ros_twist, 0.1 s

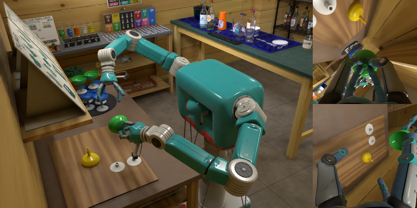R 500 -176 232, 22 53 -82, 86 28 42, 99, tips 0 -56 123, 96 0 108, 0 56 123, -92 0 112. L 525 66 208, 38 -88 -28, 92 40 2, 11, tips 0 12 122, 11 0 123, 0 -12 123, -13 0 123. Base. Camera 802 993 871, -37 -79 -49, -89 45 -5

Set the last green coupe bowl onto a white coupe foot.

right_twist: {linear: {x: 0.034, y: 0.293, z: -0.005}, angular: {x: 0.77, y: 0.08, z: -0.03}}
right_gripper: {position: 0.100}
right_thumb: {thumb_x: 0.000, thumb_y: 0.000, thumb_z: 0.000}
right_index: {index_x: 0.000, index_y: 0.000, index_z: 0.000}
right_middle: {middle_x: 0.000, middle_y: 0.000, middle_z: 0.000}
right_ring: {ring_x: 0.000, ring_y: 0.000, ring_z: 0.000}
left_twist: {linear: {x: 0.002, y: 0.008, z: 0.008}, angular: {x: -0.05, y: 0.05, z: 0.05}}
left_gripper: {position: 0.000}
left_thumb: {thumb_x: 0.000, thumb_y: 0.000, thumb_z: 0.000}
left_index: {index_x: 0.000, index_y: 0.000, index_z: 0.000}
left_middle: {middle_x: 0.000, middle_y: 0.000, middle_z: 0.000}
left_ring: {ring_x: 0.000, ring_y: 0.000, ring_z: 0.000}
cmd_vel: {linear: {x: 0.000, y: 0.000}, angular: {z: 0.00}}
